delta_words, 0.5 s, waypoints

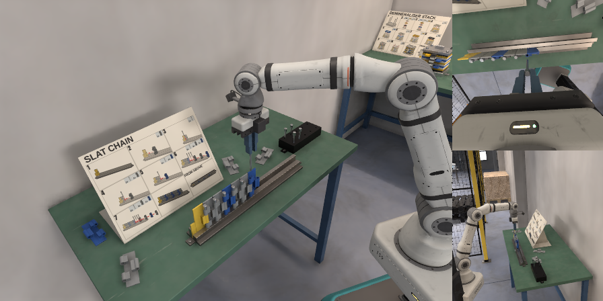R 43 549 771, 1 100 0, 74 0 68, 11. Base. Camera 782, -4 58 81, 100 6 0

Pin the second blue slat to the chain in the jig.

R left 2 down 55 away 3 tipaway 0 close 11 B500500500
